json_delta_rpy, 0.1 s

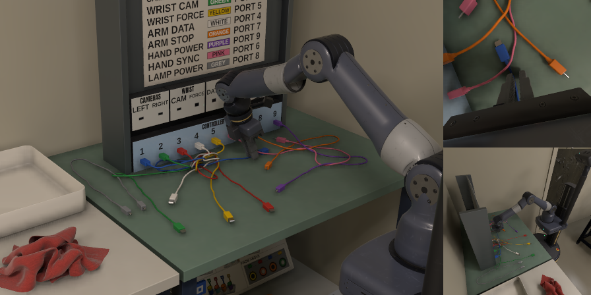R 675 -42 17, -2 -34 -94, -100 7 0, 12. Base. Camera -599 1120 795, 71 -58 -40, -63 -78 2

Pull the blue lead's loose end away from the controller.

{}
